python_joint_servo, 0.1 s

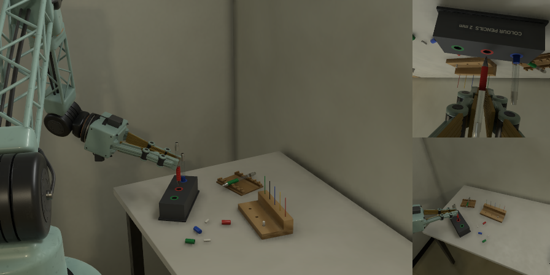R joints 18 64 92 -65 80 157, 629 -514 143, -57 -75 -34, 79 -61 0, 11. Torso joints 161. Base. Camera -929 69 895, 84 -38 -38, -42 -91 -3
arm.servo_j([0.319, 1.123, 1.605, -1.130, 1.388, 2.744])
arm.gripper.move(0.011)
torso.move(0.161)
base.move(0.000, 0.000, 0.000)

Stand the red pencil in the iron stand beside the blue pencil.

arm.servo_j([0.319, 1.119, 1.606, -1.126, 1.382, 2.740])
arm.gripper.move(0.000)
